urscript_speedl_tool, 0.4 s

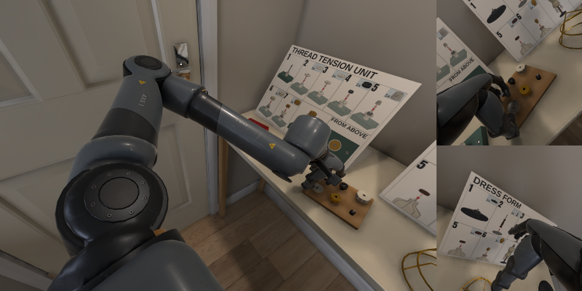R 513 243 155, 0 100 0, 98 0 22, 96, tips 17 -13 122, 29 106 123, 6 107 125, -18 107 121. L 280 439 320, -1 100 -1, -92 -1 -40, 21, tips 17 -20 108, 26 -72 109, 6 -44 75, -13 -40 66. Camera 471, 0 67 74, 100 0 0

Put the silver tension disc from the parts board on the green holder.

speedl(in_tool([0.000, 0.000, 0.000, 0.00, 0.00, 0.00]), a=5) # right
rq_move(0) # right
set_thumb([0.000, 0.000, 0.000]) # right
set_index([0.000, 0.000, 0.000]) # right
set_middle([0.000, 0.000, 0.000]) # right
set_ring([0.000, 0.000, 0.000]) # right
speedl(in_tool([0.002, -0.001, 0.031, 0.00, 0.00, 0.00]), a=5) # left
rq_move(199) # left
set_thumb([0.000, 0.000, 0.000]) # left
set_index([0.000, 0.000, 0.000]) # left
set_middle([0.000, 0.000, 0.000]) # left
set_ring([0.000, 0.000, 0.000]) # left
